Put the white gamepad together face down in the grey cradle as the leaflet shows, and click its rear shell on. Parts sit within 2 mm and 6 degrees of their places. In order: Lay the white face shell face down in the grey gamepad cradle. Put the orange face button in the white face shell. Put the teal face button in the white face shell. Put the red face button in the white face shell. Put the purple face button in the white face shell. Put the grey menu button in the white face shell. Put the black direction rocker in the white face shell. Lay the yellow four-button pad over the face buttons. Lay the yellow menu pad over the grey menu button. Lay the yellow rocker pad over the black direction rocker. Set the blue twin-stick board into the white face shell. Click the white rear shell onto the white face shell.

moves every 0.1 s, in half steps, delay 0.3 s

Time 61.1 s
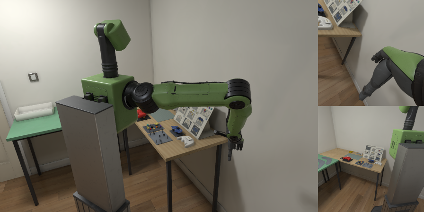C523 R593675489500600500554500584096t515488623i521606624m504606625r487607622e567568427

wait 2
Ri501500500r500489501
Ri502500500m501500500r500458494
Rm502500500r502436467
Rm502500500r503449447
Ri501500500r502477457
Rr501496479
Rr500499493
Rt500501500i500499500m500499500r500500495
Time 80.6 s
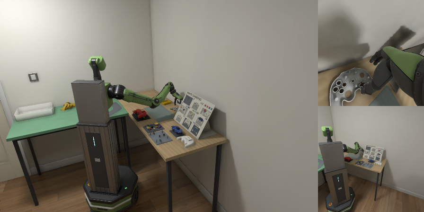C523 R543709748500600500587500450079t515500624i524594626m506594625r490540566e481682702

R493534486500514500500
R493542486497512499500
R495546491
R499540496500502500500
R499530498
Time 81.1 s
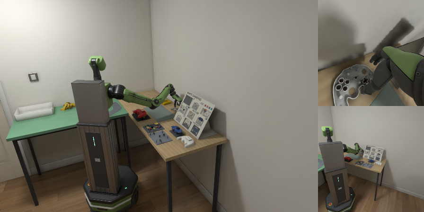C523 R542715746500600499582500443079t515500624i524594626m506594625r490540566e480684701

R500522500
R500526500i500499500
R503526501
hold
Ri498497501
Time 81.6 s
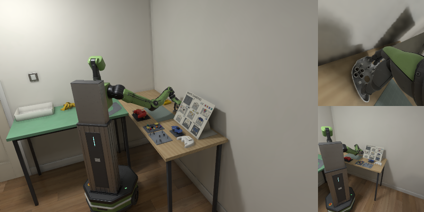C523 R541721745503600499582498442081t515500624i524596625m506594625r490540566e479687699

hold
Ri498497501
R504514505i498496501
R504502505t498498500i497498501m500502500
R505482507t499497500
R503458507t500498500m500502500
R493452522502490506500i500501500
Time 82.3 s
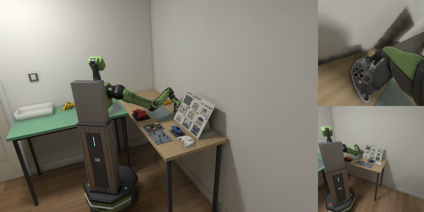C523 R541721744504600499582496443081t516500624i525596625m506594625r490540566e479688698

R481466539501478508500i501502499
R471488554500472511500
R470504562500468511500
R467512566502464510500i501501500
R464512565501464508500
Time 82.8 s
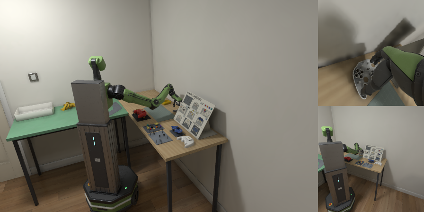C523 R540713749498600499586501449084t515497624i523595626m506596625r490540566e479684702

R463512565502464506500
R461510566502464506500
R459508567502464506500
R458504565501464504500
R458502565501464504500
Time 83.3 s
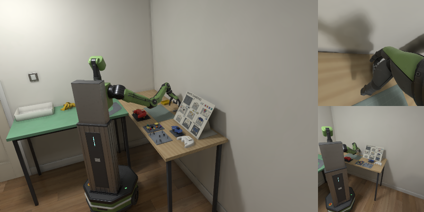C523 R530715766490599498597509480085t515497624i524596625m506596625r490540566e474686710

R456500566503464503500
R454498564504464500500
R452496565504464499500
R452492565504464499500
R449492564504464499500
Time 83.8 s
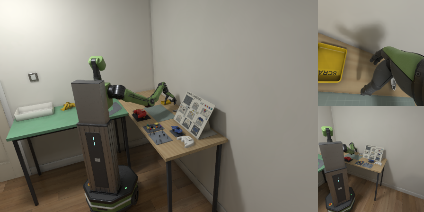C523 R519717784487599495598513514085t515497624i524596625m506596625r490540566e467687719

R447488565505464496500
R447486563505464496500
R450484559505466496500
R454486554504470494500
R459488545504474494500
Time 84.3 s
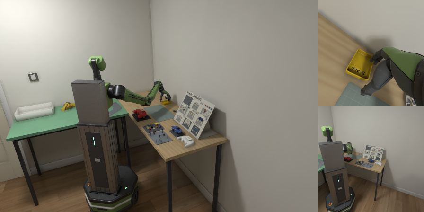C523 R505715801491599494588510547085t515497624i524596625m506596625r490540566e459687727

R465488537505480496500
R475494524503486497500
R485502516501492497500
R493506509502496499500
hold
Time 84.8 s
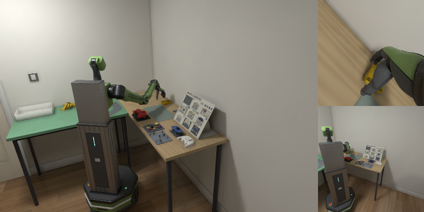C523 R494711814498600497572504569085t515497624i524596625m506596625r490540566e453686734

R498500501500500500500
hold
hold
hold
B500500498
B499500489
